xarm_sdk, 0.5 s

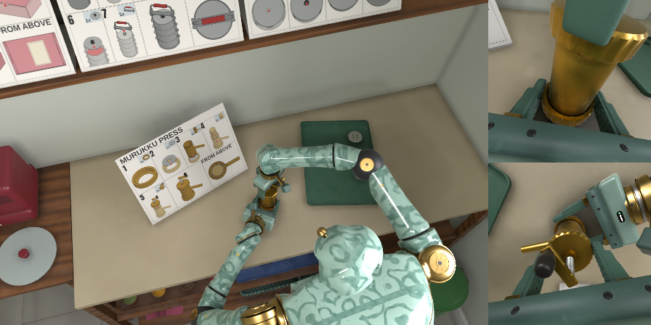R 543 54 122, 1 1 -100, -51 86 0, 65. L 544 55 17, 70 -61 -37, -66 -75 1, 67. Base. Camera -80 314 1467, 48 -14 -86, -33 -94 -3
right.set_servo_cartesian([542.9, 54.5, 122.1, 179.8, 0.6, -149.1])
right.set_gripper_position(502)
left.set_servo_cartesian([544.1, 54.9, 17.2, 178.7, -68.1, -39.9])
left.set_gripper_position(520)
base.move(0.0, 0.0, 0.0)

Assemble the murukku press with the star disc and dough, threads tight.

right.set_servo_cartesian([543.4, 54.7, 121.4, 179.3, 0.1, -210.1])
right.set_gripper_position(415)
left.set_servo_cartesian([544.1, 54.9, 17.9, 179.4, -68.3, -40.6])
left.set_gripper_position(435)
base.move(0.1, 0.0, 0.0)
